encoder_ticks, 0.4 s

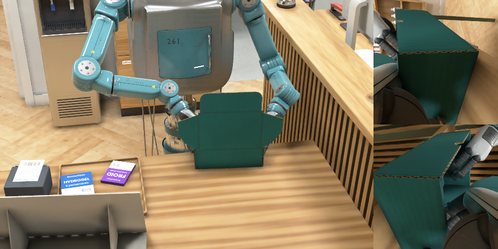R joints 65 29 -99 109 3 -51 17, 469 -19 850, 66 -14 -74, 19 98 -1, 20, tips 13 31 122, 20 65 124, 4 67 123. L joints 9 22 -6 101 64 -60 -106, 491 197 829, 69 -7 -72, 7 100 -4, 3, tips 11 -41 122, 20 -59 124, 4 -60 124. Torso joints 329. Base. Camera 2027 -306 1913, -84 14 -52, 17 99 -1
2782,2378,925,3292,2086,1469,2238,20,13,31,122,20,65,124,4,67,123,2149,2303,1979,3198,2772,1369,837,3,11,-41,122,20,-59,124,4,-60,124,329,0,0,2048

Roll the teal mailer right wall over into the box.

2799,2383,907,3275,2111,1511,2206,0,18,53,116,20,50,120,4,60,123,2154,2300,1973,3172,2776,1370,820,0,19,-64,110,20,-43,117,5,-52,121,329,0,0,2048
